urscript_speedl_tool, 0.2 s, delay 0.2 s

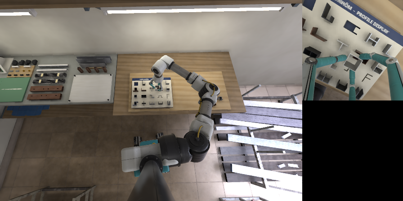R 50 1034 520, 0 100 -1, 100 0 3, 39, tips 0 -24 199, 24 13 200, -23 12 200. Base. Camera 1975, 0 93 36, 100 0 0

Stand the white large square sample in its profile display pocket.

speedl(in_tool([0.100, -0.244, 0.004, 0.00, 0.00, 0.00]), a=5)
rq_move(221)
set_thumb([0.000, 0.000, 0.000])
set_index([0.000, 0.000, 0.000])
set_middle([0.000, 0.000, 0.000])
set_base([0.000, 0.000, 0.00])
